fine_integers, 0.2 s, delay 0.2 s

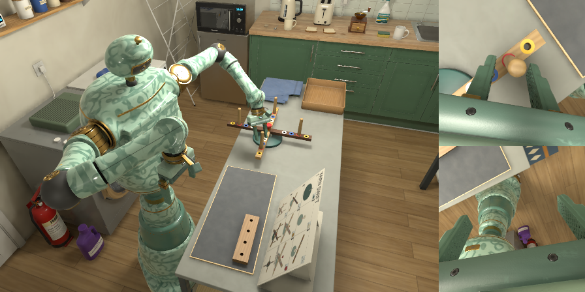R 370 -225 442, 0 0 -100, 0 -100 0, 110. L 335 456 139, 32 -24 -92, -61 -79 0, 40. Base. Camera 809 -682 1127, -41 64 -65, 86 52 -3
37044,-22463,44203,-31401,-14,30,11000,33476,45564,13934,27954,-9539,5855,4019,0,0,0

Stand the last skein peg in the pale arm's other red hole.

37013,-22465,44214,-31399,-13,21,11000,27625,49407,18983,27940,-9529,5865,4019,3,11,2
